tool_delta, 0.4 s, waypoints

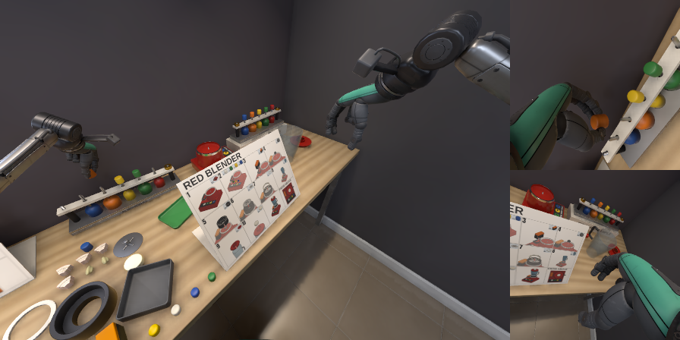R 218 205 387, -1 100 -1, -26 1 97, 63, tips 15 7 125, 24 85 125, 6 85 125, -10 40 66, -22 39 59. L -570 373 449, -30 93 -20, 42 -6 -91, 18, tips 15 -31 124, 23 -64 125, 6 -64 125, -10 -43 56, -22 -42 51. Base. Head 0 36. Camera 571, 0 63 78, 100 0 0

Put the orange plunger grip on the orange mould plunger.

R500500500500500500501t500500500i500500500m500500500r500500500l500500500 L507498516498487500485t501493498i499506498m500505498r500499499l501500500 B500500500 E499499
